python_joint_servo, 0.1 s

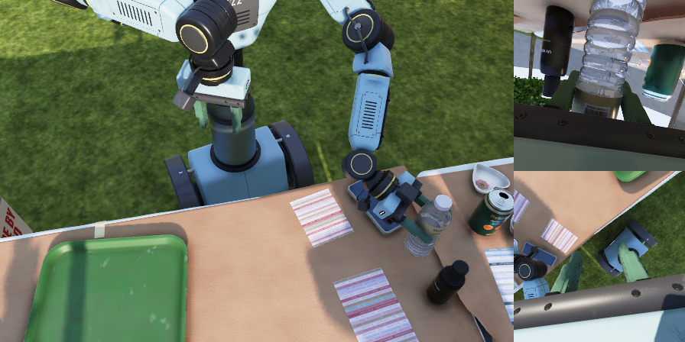R joints 136 22 -127 77 -47 87 76, 493 -168 1104, 0 0 -100, -60 -80 0, 52. L joints 88 4 -134 48 -144 59 -63, 735 211 843, 81 47 -35, -50 86 0, 56. Torso joints 200. Camera 1025 -301 1698, -55 21 -81, 38 92 -3
right.servo_j([2.366, 0.390, -2.216, 1.337, -0.812, 1.524, 1.322])
right.gripper.move(0.052)
left.servo_j([1.530, 0.078, -2.331, 0.845, -2.509, 1.034, -1.104])
left.gripper.move(0.056)
torso.move(0.200)

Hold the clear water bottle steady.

right.servo_j([2.367, 0.391, -2.216, 1.339, -0.812, 1.524, 1.323])
left.servo_j([1.541, 0.083, -2.330, 0.861, -2.507, 1.041, -1.105])
left.gripper.move(0.051)
